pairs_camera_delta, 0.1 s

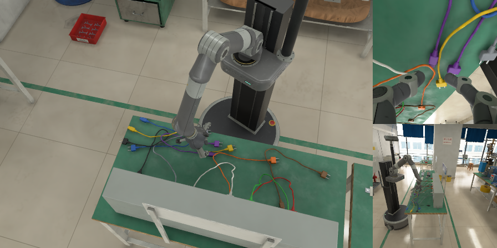R 100 120 1760, 42 42 80, -2 -88 47, 33, tips 0 -30 176, 30 125 157, 0 27 178, -30 124 156. Base. Camera 2471, -5 -49 -87

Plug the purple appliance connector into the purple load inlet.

position x=+2 y=+15 z=+27 rotation rx=-1.3 ry=-3.7 rz=-6.4 thumb thumb_x=+0 thumb_y=+0 thumb_z=+0 index index_x=+0 index_y=-1 index_z=+0 middle middle_x=+0 middle_y=+0 middle_z=+0 | base forward=+0 left=+0 turn_left=+0.0
